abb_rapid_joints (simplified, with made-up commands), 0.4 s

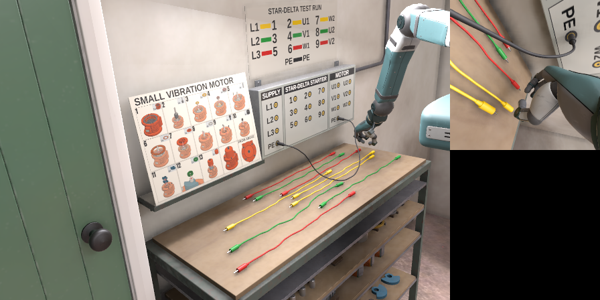R joints 38 72 83 -18 -37, 566 -405 916, -7 -40 -91, 99 -17 -1, 10, tips 17 29 106, 18 65 108, 6 43 75. Torso joints 870. Camera -183 1025 1472, 72 -61 -33, -66 -74 -9
MoveAbsJ [37.9,72.4,83.0,-18.0,-36.6], v10, fine, tool0;
g_MoveTo 10.0;
Set_thumb [17.4,29.2,106.4];
Set_index [17.5,64.9,107.5];
Set_middle [6.3,43.5,74.5];
Set_torso [870.1];

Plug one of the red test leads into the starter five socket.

MoveAbsJ [35.6,75.8,74.2,-13.0,-36.3], v150, fine, tool0;
g_MoveTo 9.7;
Set_thumb [17.4,29.5,106.6];
Set_index [17.1,65.2,107.7];
Set_middle [6.2,43.6,74.8];
